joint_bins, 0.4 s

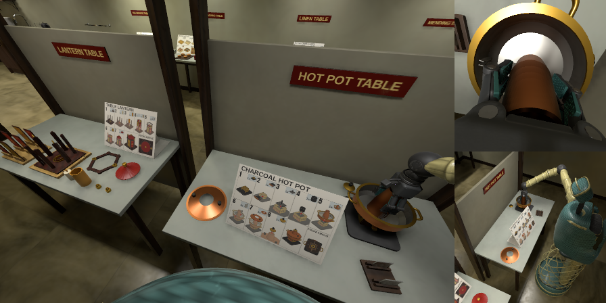R joints 120 59 34 97 -77 -60 -61, 721 -505 148, 0 -1 -100, 100 -3 0, 74. Torso joints 756. Base. Camera 132 22 811, 71 22 -67, 29 -96 0

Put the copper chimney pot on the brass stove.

126 128 127 127 128 130 127 209 128 128 128 128
